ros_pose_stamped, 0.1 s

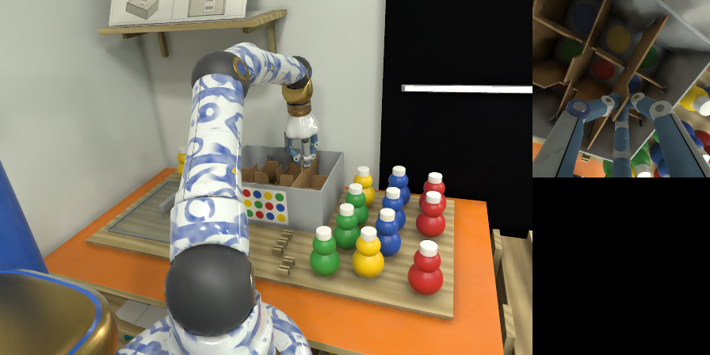R 676 88 154, 13 1 -99, 1 -100 -1, 0, tips 0 -9 146, 6 4 146, -5 4 146. Base. Camera -252 -242 617, 80 39 -45, 39 -92 -9
pose: {position: {x: 0.6760, y: 0.0882, z: 0.1535}, orientation: {x: -0.998, y: -0.002, z: -0.066, w: 0.003}}
gripper: {position: 0.0000}
thumb: {thumb_x: 0.0000, thumb_y: -0.0089, thumb_z: 0.1465}
index: {index_x: 0.0060, index_y: 0.0039, index_z: 0.1459}
middle: {middle_x: -0.0051, middle_y: 0.0039, middle_z: 0.1460}
base: {forward: 0.0000, left: 0.0000, turn_left: 0.000}

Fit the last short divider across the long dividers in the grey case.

pose: {position: {x: 0.6761, y: 0.0884, z: 0.1241}, orientation: {x: -0.998, y: -0.003, z: -0.067, w: 0.003}}
gripper: {position: 0.0197}
thumb: {thumb_x: 0.0000, thumb_y: 0.0133, thumb_z: 0.1324}
index: {index_x: -0.0147, index_y: -0.0133, index_z: 0.1274}
middle: {middle_x: 0.0158, middle_y: -0.0140, middle_z: 0.1280}
base: {forward: -0.0001, left: 0.0001, turn_left: 0.000}
